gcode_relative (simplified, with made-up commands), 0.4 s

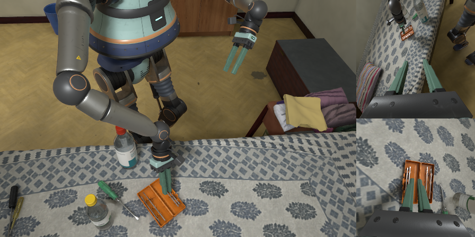R 486 -346 67, 38 -28 -88, -19 -96 22, 8. L 420 87 304, 9 -69 -72, -84 34 -43, 40. Camera 730 -609 896, -39 50 -77, 76 64 3

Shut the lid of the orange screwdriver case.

T1 G91 G1 X-1.9 Y22.8 Z-6.5 A-14.9 B0.0 C1.8 S10.2
T2 G91 G1 X0.0 Y-0.1 Z0.0
